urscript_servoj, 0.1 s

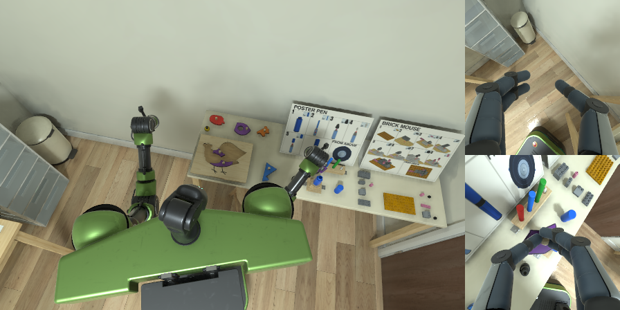R joints 50 12 112 16 -92 100, 406 -642 923, -5 -55 -83, -90 -34 28, 1, tips 0 -9 145, 12 4 144, -12 14 146. L joints -6 25 102 5 -87 110, 697 219 993, 41 50 -77, 49 -83 -27, 39, tips 0 29 145, 12 -27 146, -12 -27 146. Torso joints 589. Base. Camera -128 -58 2176, 45 -11 -88, -16 -99 4
servoj([0.8716, 0.2090, 1.9504, 0.2873, -1.6054, 1.7463]) # right
rq_move(253) # right
set_thumb([0.000, -0.009, 0.145]) # right
set_index([0.012, 0.004, 0.144]) # right
set_middle([-0.012, 0.014, 0.146]) # right
servoj([-0.1067, 0.4433, 1.7742, 0.0864, -1.5156, 1.9156]) # left
rq_move(176) # left
set_thumb([0.000, 0.029, 0.145]) # left
set_index([0.012, -0.027, 0.146]) # left
set_middle([-0.012, -0.027, 0.146]) # left
set_torso([0.589])
set_base([0.000, 0.000, 0.0000])

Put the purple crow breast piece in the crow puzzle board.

servoj([0.7444, 0.1352, 2.0329, 0.2728, -1.6260, 1.7695]) # right
rq_move(255) # right
set_thumb([0.000, -0.004, 0.142]) # right
set_index([0.012, 0.004, 0.145]) # right
set_middle([-0.012, 0.006, 0.143]) # right
rq_move(175) # left
set_base([0.000, 0.000, 0.0003])
